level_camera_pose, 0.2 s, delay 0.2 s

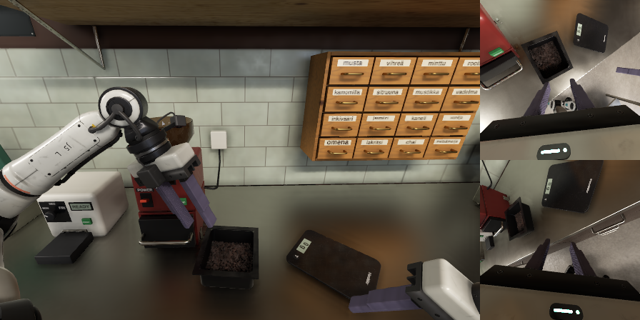R 225 383 220, -37 82 45, 71 56 -43, 52. L -89 287 358, 39 92 4, 86 -35 -37, 52. Camera 508, 0 38 92, 100 0 0
R556596305463582545571556457052 L478572339539592504586465463052

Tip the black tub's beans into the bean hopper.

R537601317449564558564573476052 L470586343552585511585451478052
